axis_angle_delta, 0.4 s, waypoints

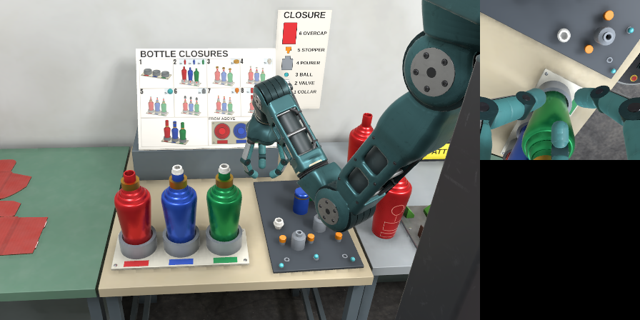R 479 140 215, 0 0 -100, -99 14 0, 34, tips 0 -25 152, 22 13 152, -22 13 153. Base. Camera -422 391 839, 82 -18 -54, -19 -98 2

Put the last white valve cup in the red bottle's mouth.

position: 1.4 -5.5 -14.0; rotation: -0.30 -0.95 -0.11 0.3; gripper: 3.4; thumb: 0.0 0.0 0.0; index: 0.0 0.0 0.0; middle: -0.1 0.1 0.0
base: 0.0 0.0 0.0
